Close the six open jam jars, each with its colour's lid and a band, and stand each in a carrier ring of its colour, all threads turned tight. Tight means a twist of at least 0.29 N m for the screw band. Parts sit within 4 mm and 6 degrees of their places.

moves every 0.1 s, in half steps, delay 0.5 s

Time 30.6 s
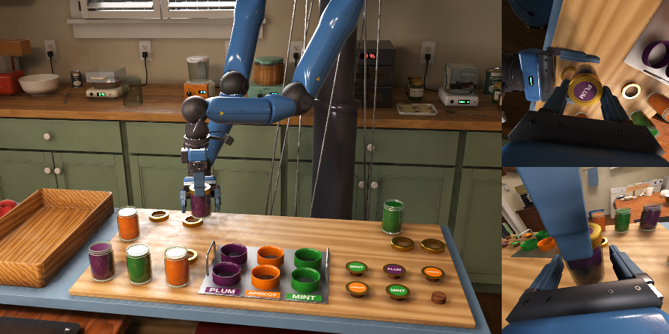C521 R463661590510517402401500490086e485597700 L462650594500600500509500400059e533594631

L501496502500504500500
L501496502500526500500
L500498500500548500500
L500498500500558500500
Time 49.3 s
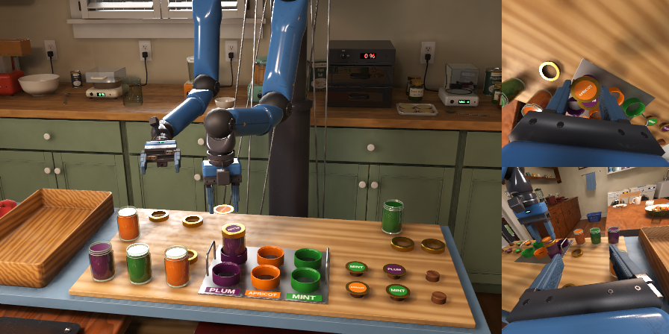C521 R433638607511517402401500489086e458606734 L478650562501600500598499519052e517601632

L402498535502458500500
L400498537500458500500
L402498535500456502500
L407500534500458502500
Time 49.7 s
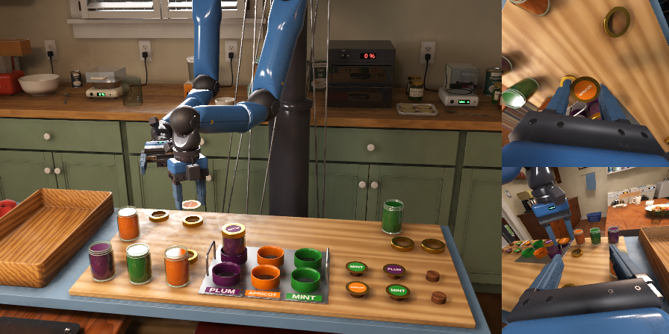C521 R433638607511517402401500489086e458606734 L456650570500600500586500550052e508598631

L416500530500462502500
L428502525500468502500
L448506520502476500500
L466508514502482500500
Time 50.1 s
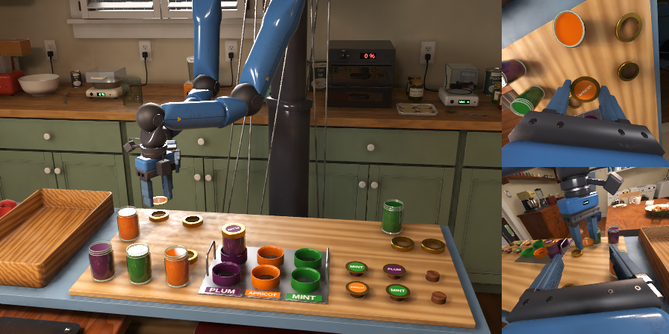C521 R433638606511518402401500489086e458606734 L434650578501600500566500576052e496593629

L482508506500490502500
L496504501
L502502500
hold
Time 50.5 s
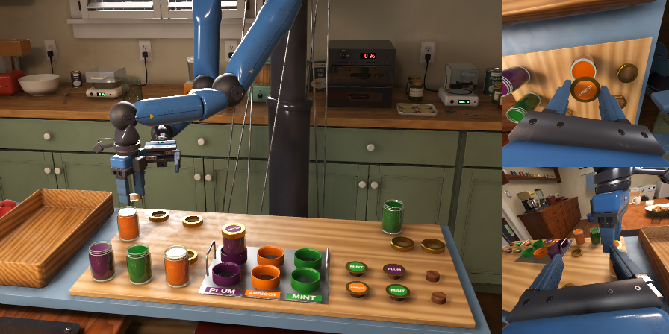C521 R433638607511517402401500489086e458606734 L416651584500600500543500590052e484586628

hold
hold
hold
L499516496
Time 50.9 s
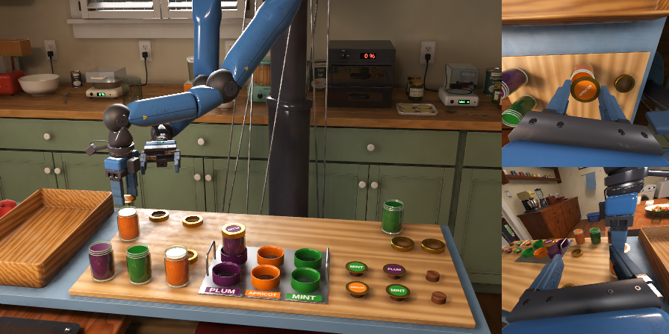C521 R433638607511517402401500489086e458606734 L412652585500600500537500593052e480583627

L500530492500500498500
L500530492
L499522496
L500514500
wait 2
